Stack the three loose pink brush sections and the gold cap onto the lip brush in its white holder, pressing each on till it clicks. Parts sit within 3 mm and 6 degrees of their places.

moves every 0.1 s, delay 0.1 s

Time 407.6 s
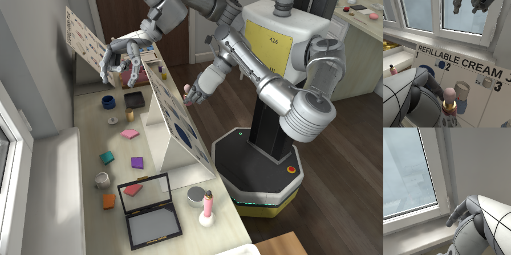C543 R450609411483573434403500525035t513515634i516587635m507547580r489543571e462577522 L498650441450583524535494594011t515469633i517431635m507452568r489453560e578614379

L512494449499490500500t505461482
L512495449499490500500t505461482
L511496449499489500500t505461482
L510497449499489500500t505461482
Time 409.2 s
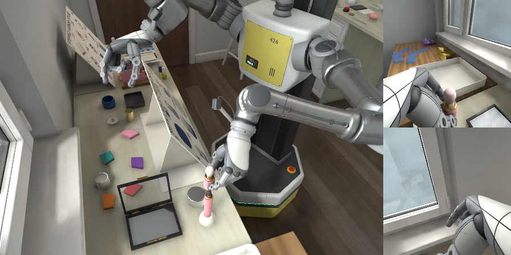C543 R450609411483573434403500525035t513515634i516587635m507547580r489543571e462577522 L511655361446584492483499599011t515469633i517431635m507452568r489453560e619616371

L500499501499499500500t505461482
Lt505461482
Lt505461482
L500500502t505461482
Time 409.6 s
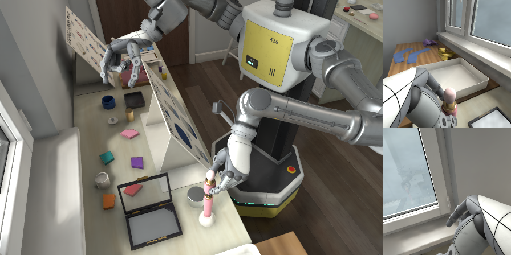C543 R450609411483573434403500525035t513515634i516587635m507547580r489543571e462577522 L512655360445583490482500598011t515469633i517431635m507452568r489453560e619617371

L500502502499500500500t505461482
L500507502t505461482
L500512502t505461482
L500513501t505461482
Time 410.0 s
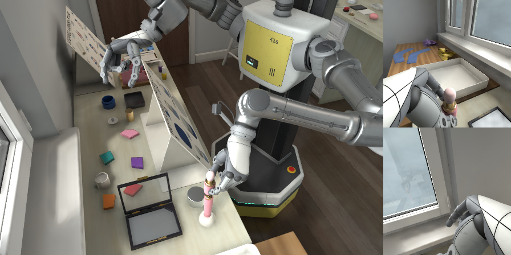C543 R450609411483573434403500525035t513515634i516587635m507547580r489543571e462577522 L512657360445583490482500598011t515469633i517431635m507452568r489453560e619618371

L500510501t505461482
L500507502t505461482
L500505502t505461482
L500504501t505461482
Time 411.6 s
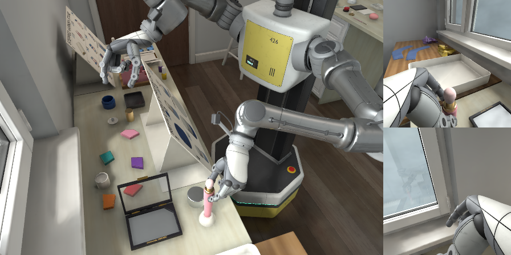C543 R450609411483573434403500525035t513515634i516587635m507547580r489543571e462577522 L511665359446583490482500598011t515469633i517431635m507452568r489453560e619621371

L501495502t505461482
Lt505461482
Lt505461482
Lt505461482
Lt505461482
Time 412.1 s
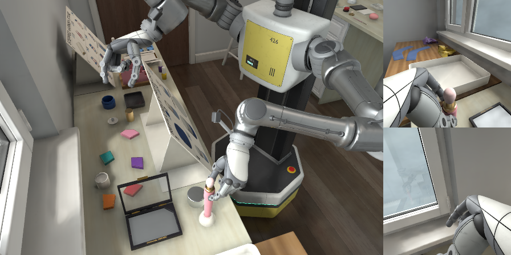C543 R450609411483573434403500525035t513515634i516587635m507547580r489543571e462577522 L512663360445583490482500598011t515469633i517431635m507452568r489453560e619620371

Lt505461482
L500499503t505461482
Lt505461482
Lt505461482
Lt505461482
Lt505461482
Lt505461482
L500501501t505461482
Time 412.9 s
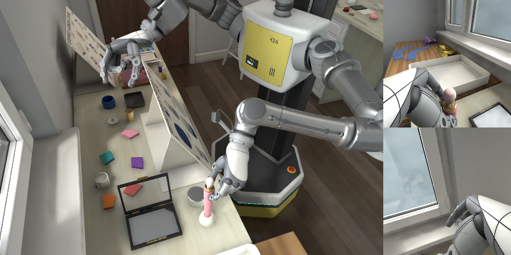C543 R450609411483573434403500525035t513515634i516587635m507547580r489543571e462577522 L512664360445583490482500598011t515469633i517431635m507452568r489453560e619621371

L500503501t505461482
Lt505461482
L500500502t505461482
Lt505461482
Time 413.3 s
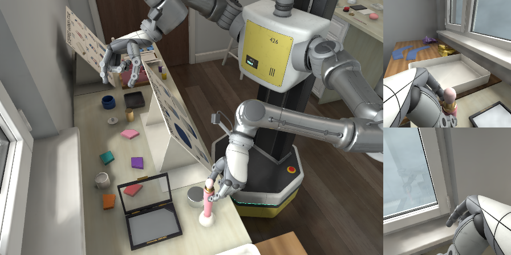C543 R450609411483573434403500525035t513515634i516587635m507547580r489543571e462577522 L511665360445583490482500598011t515469633i517431635m507452568r489453560e619621371

Lt505461482
R500500503i500498500 Lt503470489i505531487
R499505508499499500500t500499500i500499500 Lt501489497i502511497
R496511516499497500500t501509499i501490499m500500499r500500499 Lt500501500i499500500
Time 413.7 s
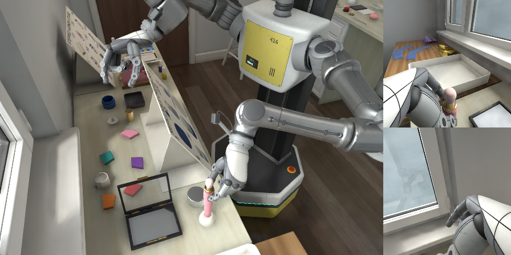C543 R450609412483573434403500525035t513515634i516586635m507547580r489543571e462577522 L511665360445583490482500598011t515469634i518431635m507452568r489453560e618621371

R492518526499493500500t500500501i500499500m499500500r500500501 Li499499500
R490524534499489500500t500502501i500500501r500500501
R487527540498487500500 Lt500500499i500499500
R485529544498486500500t500501500 L501498501t500502500i500498500
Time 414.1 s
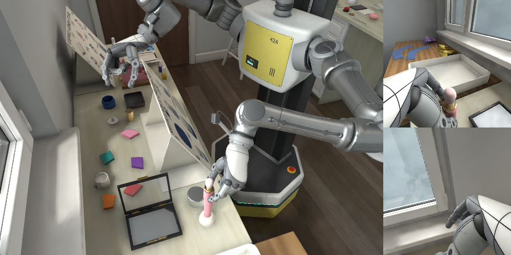C543 R447618423491572431401500513031t513517634i517583636m506547580r489543572e456581535 L511665360445583490482500598015t515471634i517428636m507452568r489453560e618621371

R485529546499486500500r500500499 L507493502t499507500i500493500m500501504r500501503
R485528546500488499500 L513487502t498509501i499490500m500502507r500503506
R485528546500489499500 L523480499t498510500i499489500m500502508r500503507
R485529545500490500500 L530476493500499500500t499508500i500492500m500500507r500502507
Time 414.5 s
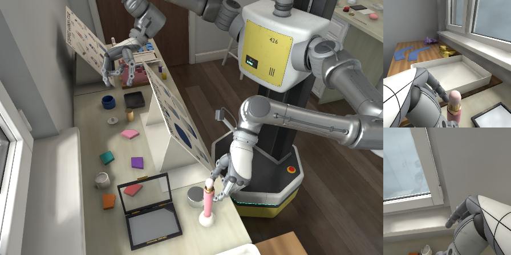C543 R440632444505571429400500493031t513518634i517584636m506546580r489543571e450592567 L517660360445583489482501598028t514480634i516418636m507454574r489456566e624618371

R486529544501491500500 L535478483500498500500i500496500m500499505
R486531543501492500500 L537482472500498500500r500500503
R487533542501492500500 L538485466500497499500m500500502
R488535541501492500500e512509538 L537486463500497500500
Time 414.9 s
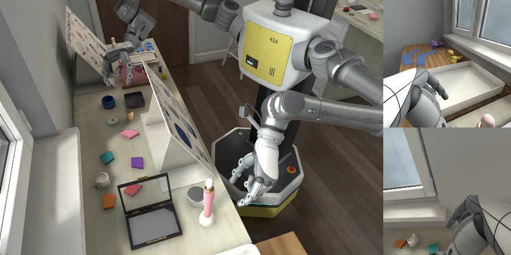C543 R435644460513571431402500482031t513518634i517584636m506546580r489543571e452597583 L530653351446583488479501598035t513485634i516414636m507453579r489457571e636613373

R489536540501493499500 L536487463500497500500
R492538537501494500500 L536488464500497500500
R494542534501494500500 L534489467
R495544531502495500500 L530489470500498500500
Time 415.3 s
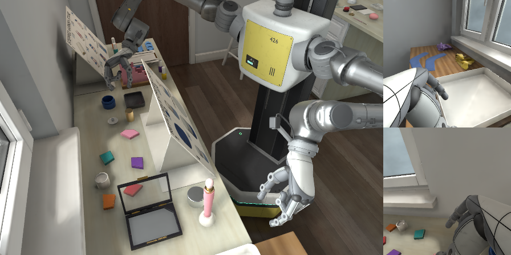C543 R431660476519572434404500472031t513518634i517584636m506546580r489543571e457601598 L545648336446583486475500597035t513485634i516414636m507453580r489456571e651608379

R497544524502496501500 L523491476
R500542516501496501500 L516494483
R502533507501497500500 L509497492
R502523502
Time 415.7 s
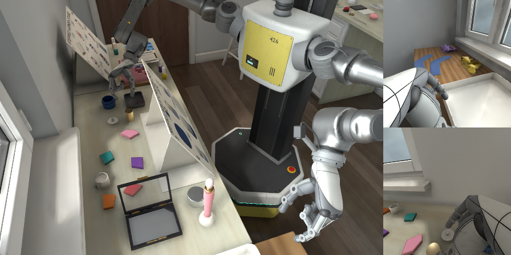C543 R430678485523574437406500466031t513518634i517584636m506546580r489543571e459606603 L554645326447583485474500597035t513485634i516414636m507453580r489456571e658605382

R502512500
hold
hold
hold
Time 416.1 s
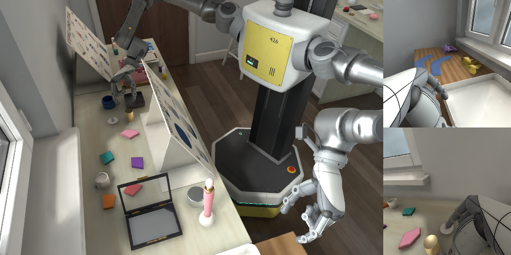C543 R430683485523574437406500465031t513518634i517584636m506546580r489543571e457609602 L554645326447583485474500596035t513485634i516414636m507453580r489456571e658605383

hold
hold
R500499501
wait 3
R503506496
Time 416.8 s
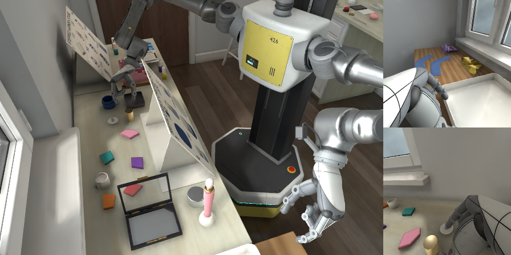C543 R430683485523574437406500465031t513518634i517584636m506546580r489543571e457609602 L554645326447583485474500596035t513485634i516414636m507453580r489456571e658605383

R506512490500499500500
R507516486
R507516486e490515484
R506514488e492513488
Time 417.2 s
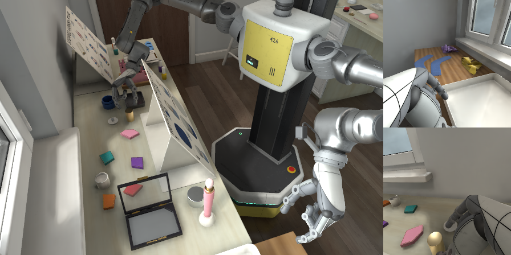C543 R432687481524574438407500464031t513518634i517584636m506546580r489543571e455613599 L554645326447583485474500596035t513485634i516414636m507453580r489456571e658605383

R504511491e494512491
R503507494e496509494
R502504497e497504494
hold
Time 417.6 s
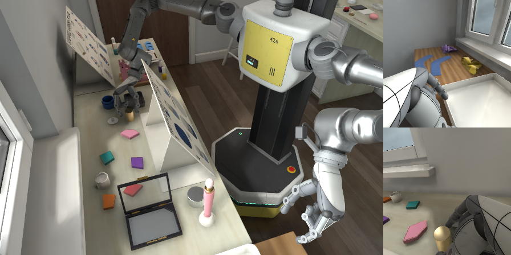C543 R434692477524574438407500464031t513518634i517584636m506546580r489543571e452618595 L554645326447583485474500596035t513485634i516414636m507453580r489456571e658605383

hold
hold
Rt501503500i500496500
Rt501505500i500494500
Ri500494500
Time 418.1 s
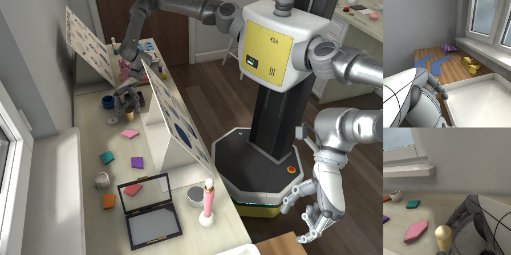C543 R434693476524574438406500465030t513519634i517583636m506546580r489543571e452618594 L554645326447583485474500596035t513485634i516414636m507453580r489456571e658605383

Rt501504500i500494500
Rt501504500i500494500
Rt501504500i500493500
Rt501504500i500493499
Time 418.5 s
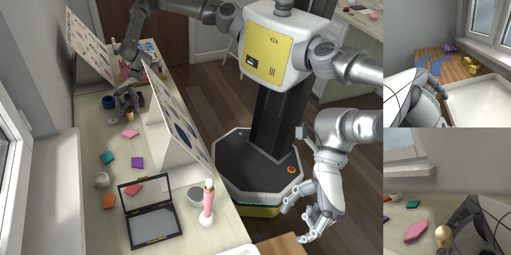C543 R434693476524574438406500465020t514524634i517575636m506546580r489543571e452618594 L554645326447583485474500596035t513485634i516414636m507453580r489456571e658605383

Rt501504500i500493499
Rt500508499i500491498
Rt502524493i503476492m501500497r500501498
Rt504539484i506463482r500500497
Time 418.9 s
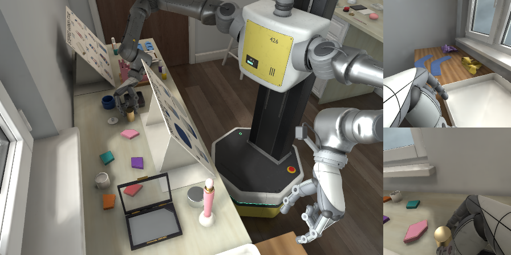C543 R434693476524574438406500465016t515526635i517571636m506546580r489543571e452618594 L554645326447583485474500596035t513485634i516414636m507453580r489456571e658605383

Rt505542481i508460479m500500496r500500497
R501496501t505542481i508458478m500500497r500500497
R501490502t505542481m500500497r500500497
R501482502t505541481m500500497r500500497
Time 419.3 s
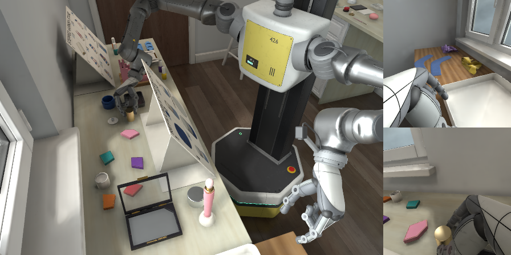C543 R434693477524574438406500465013t515529634i517570635m507547576r489544567e452618595 L554645326447583485474500596035t513485634i516414636m507453580r489456571e658605383

R500474501499501500500t505541482m500500497r500501497
R500470500t504541482m500500497r500501497
R500469499500501500500t504540482m500500497r500501497
R500473498500501500500t504541482m500500497r500501497
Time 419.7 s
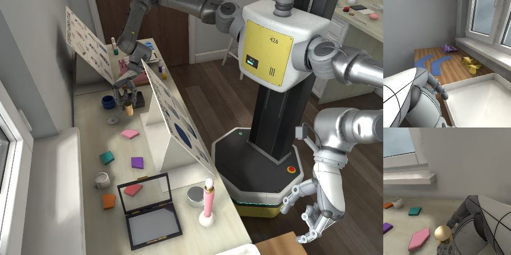C543 R434683477523574437406500466013t515529634i517570636m507547572r489545563e454612597 L554645326447583485474500596035t513485634i516414636m507453580r489456571e658605383

R500479498t504541482m500501498
R501486498t504541482m500501498r500501499
Rt504541482m500501499
Rt504541482m500501499
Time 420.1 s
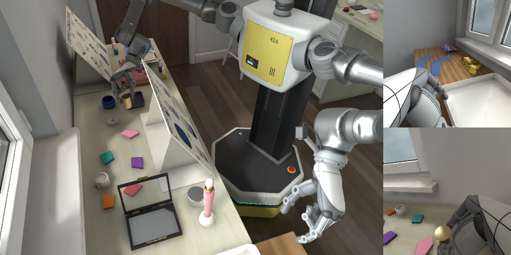C543 R434674476522574437406500467013t515529634i517570636m507547569r489546561e455608597 L554645326447583485474500596035t513485634i516414636m507453580r489456571e658605383

Rt504541482
Rt504541482
R500494499t504541482
R500485497500501500500t504541482
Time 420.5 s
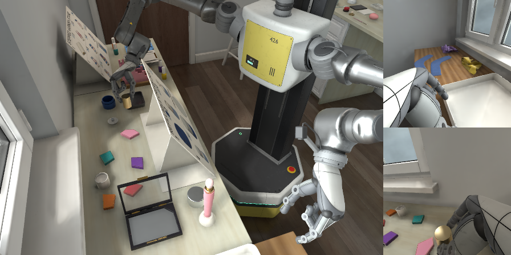C543 R434674475523574437406500466014t515529634i517570636m507548568r489546560e455608597 L554645326447583485474500596035t513485634i516414636m507453580r489456571e658605383

R501475491500502500500t504541482
R503465483500503500500t504541482
R505459476500504500500t504541482e494487480
R507457470500504499500t504541482
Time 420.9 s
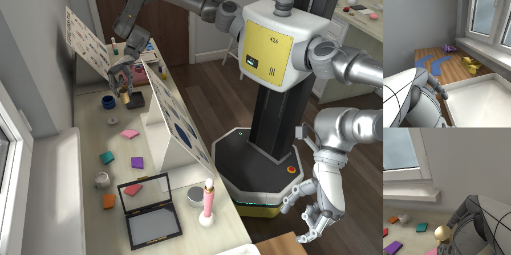C543 R434662470520574436405500470014t515530634i517570636m507548568r489546560e455605595 L554645326447583485474500596035t513485634i516414636m507453580r489456571e658605383

R509457466501505499500t504541482
R511460464501506500500t504541482
R513463461500506500500t504541482
R515466459500506500500t503541482
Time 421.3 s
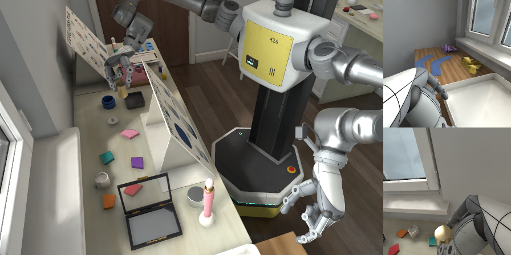C543 R437645455516574435403501477014t515530634i517570636m507548568r489546560e451600582 L554645326447583485474500596035t513485634i516414636m507453580r489456571e658605383

R517468457500506500500t503541482e495484447
R518471457500506500500t503541482
R519475456500507500500t503541482
R520478455500507500500t503541482
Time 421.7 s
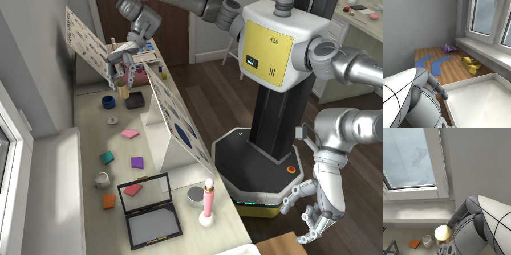C543 R444632436511575434401503486014t515529634i517570636m507548568r489546560e449593562 L554645326447583485474500596035t513485634i516414636m507453580r489456571e658605383

R522481454500507500500t503541482
R524484454500507501500t503541482
R526486453499507501500t503541482
R527489454499507501500t503541482
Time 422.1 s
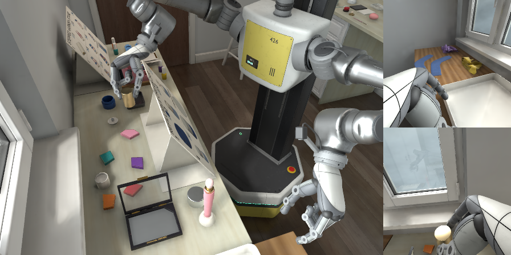C543 R455624413504575434400503497014t515529634i517570636m507548568r489546560e454587531 L554645326447583485474500596035t513485634i516414636m507453580r489456571e658605383

R529493455499508501500t503541482
R530496456499508501500t503541482
R532499457499507500500t503541482
R535502459500507501500t503541482
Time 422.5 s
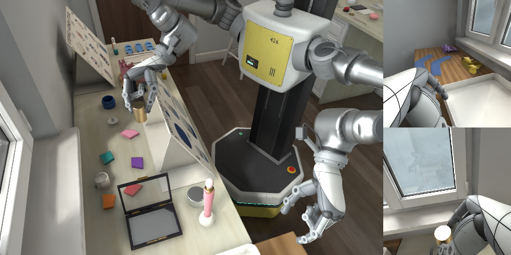C543 R466622396497575434400502507014t515529634i517570636m507548568r489546560e463585512 L554645326447583485474500596035t513485634i516414636m507453580r489456571e658605383

R537506462500508501500t503541482
R539509464499508501500t503540482
R541513467499508501500t503540482
R542516470499507502500t503541482
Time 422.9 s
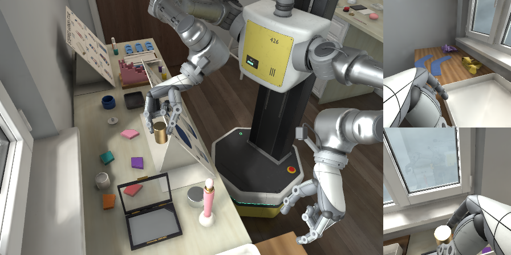C543 R481626379489575435402502518014t515529634i517570636m507548568r489546560e479585490 L554645326447583485474500596035t513485634i516414636m507453580r489456571e658605383

R543518472499507502500t503541482
R544519475499507501500t503541482
R541519479499506501500t502540482
R536517483499505501500t502540482
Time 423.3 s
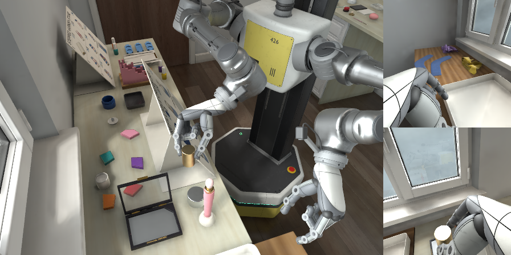C543 R500634367481575436404500529014t515529634i517570636m507548568r489546560e500591473 L554645326447583485474500596035t513485634i516414636m507453580r489456571e658605383

R529514488500503501500t502541482
R521510492500502501500t502541482
R513506496t502541482
R506502499t502540482
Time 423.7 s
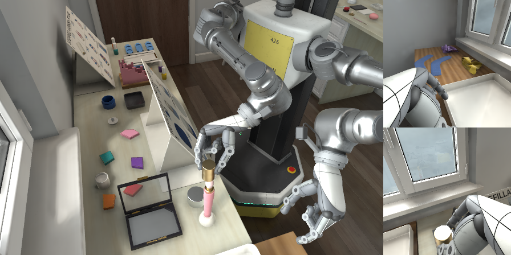C543 R511640361477575438406499533014t515529634i517570636m507548568r489546560e516596465 L554645326447583485474500596035t513485634i516414636m507453580r489456571e658605383

R501499501499500500500t502540482
Rt502541482
Rt502541482
R501499502t502541482
Rt502540482
R501499503t502540482
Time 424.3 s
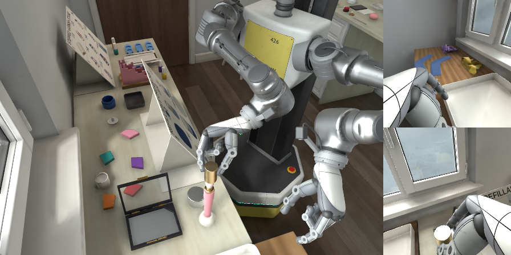C543 R511640361477574437406499533014t515529634i517570636m507548568r489546560e518597465 L554645326447583485474500596035t513485634i516414636m507453580r489456571e658605383

Rt502541482
Rt502541482
Rt502541482
Rt502540482
Rt502540482
R499501502t502540482
R499504502499500500500t502541482
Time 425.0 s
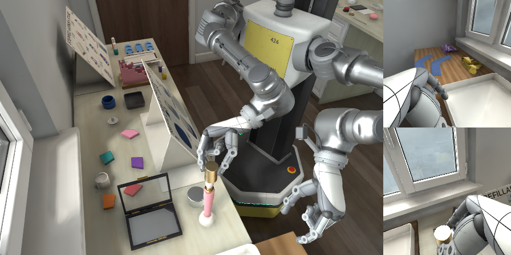C543 R511640361477574437406499533014t515529634i517570636m507548568r489546560e518597465 L554645326447583485474500596035t513485634i516414636m507453580r489456571e658605383

R499510502t502541482
R500515502t501540482
R500517502t501540482
R500516502t501540482
